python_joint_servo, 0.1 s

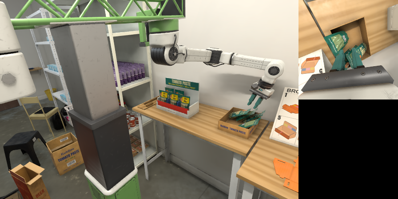R joints 8 80 96 78 -80 -101 -77, 672 -344 182, 1 32 -95, 19 93 31, 25. Torso joints 564. Base. Camera -354 -544 631, 65 66 -38, 68 -73 -9
arm.servo_j([0.144, 1.392, 1.671, 1.368, -1.395, -1.762, -1.343])
arm.gripper.move(0.025)
torso.move(0.564)
base.move(0.000, 0.000, 0.000)

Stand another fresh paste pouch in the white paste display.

arm.servo_j([0.303, 1.378, 1.654, 1.163, -1.383, -1.783, -1.417])
